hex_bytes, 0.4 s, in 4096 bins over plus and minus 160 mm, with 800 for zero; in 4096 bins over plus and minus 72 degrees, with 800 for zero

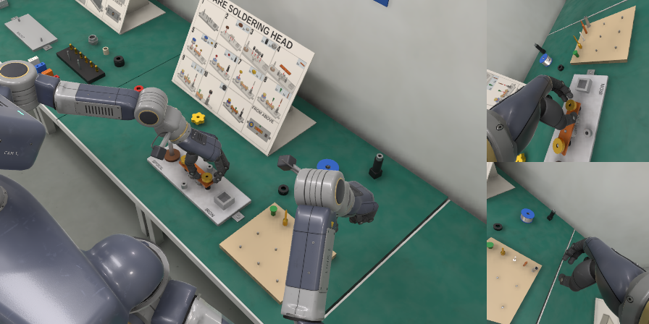R 193 905 653, 0 100 0, 74 0 67, 30, tips 15 24 124, 24 69 125, 6 69 125, -10 40 66, -22 39 59. L -95 1038 888, 0 100 0, -100 0 6, 31, tips 15 -24 124, 24 -70 125, 6 -70 126, -10 -40 66, -21 -39 60. Base. Camera 1097, 0 74 67, 100 0 0

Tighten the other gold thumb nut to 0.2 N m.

800800800800800800AF28008008008008008008008008008008008008008008008078028087F97FB466AD7800800800800800800800800800800800800800800800800800800
